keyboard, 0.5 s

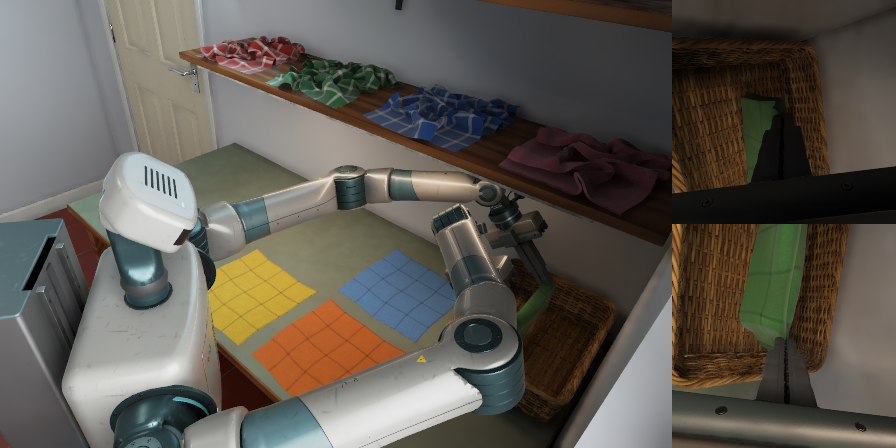R 385 712 652, 54 81 -24, 60 -57 -55, 2. L 519 713 800, 57 73 -38, 54 -68 -49, 2. Base. Camera 1647, 2 58 81, 100 -4 0

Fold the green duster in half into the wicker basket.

R> d13 f2 s11 k3 e2 x2 L> d13 f3 s12 x2
